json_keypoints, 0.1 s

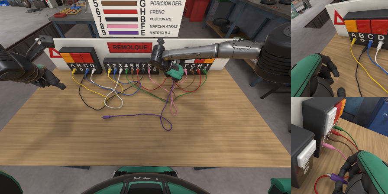R 584 -154 48, 34 -1 -94, -3 -100 0, 1, tips 18 35 106, 19 56 108, 7 45 62, -10 44 55, -22 42 50. L 435 351 139, 19 -16 -97, -64 -77 0, 13, tips 17 -27 106, 18 -67 108, 6 -44 74, -10 -41 66, -22 -39 59. Base. Head 0 46. Camera 128 0 450, 61 0 -79, 0 -100 0
{"right": {"points": [542.9, -152.2, 161.3, 583.8, -143.6, 48.4, 583.2, -164.4, 48.5], "thumb": [18.1, 34.9, 105.7], "index": [18.5, 56.2, 107.6], "middle": [6.7, 45.3, 62.1], "ring": [-10.1, 43.9, 55.1], "little": [-22.3, 42.3, 50.2]}, "left": {"points": [412.0, 369.6, 255.2, 424.3, 337.8, 138.9, 445.5, 363.6, 138.9], "thumb": [17.3, -27.1, 106.4], "index": [17.7, -67.1, 107.9], "middle": [6.3, -43.8, 74.3], "ring": [-10.1, -40.7, 65.8], "little": [-21.6, -39.0, 59.5]}, "base": [0.0, 0.0, 0.000], "head": [0.000, 0.799]}

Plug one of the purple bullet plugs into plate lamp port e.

{"right": {"points": [542.9, -152.0, 161.5, 583.8, -143.7, 48.6, 583.3, -163.7, 48.6], "thumb": [18.9, 43.5, 101.6], "index": [19.9, 47.2, 102.5], "middle": [6.7, 45.2, 61.8], "ring": [-10.3, 43.5, 55.5], "little": [-22.0, 42.2, 50.1]}, "left": {"points": [411.9, 369.7, 255.1, 424.2, 337.9, 138.9, 445.4, 363.7, 138.9], "thumb": [17.3, -27.0, 106.4], "index": [17.8, -67.5, 108.5], "middle": [6.3, -43.8, 74.4], "ring": [-10.1, -40.8, 65.4], "little": [-21.4, -39.0, 59.5]}, "base": [0.2, 0.0, 0.000]}
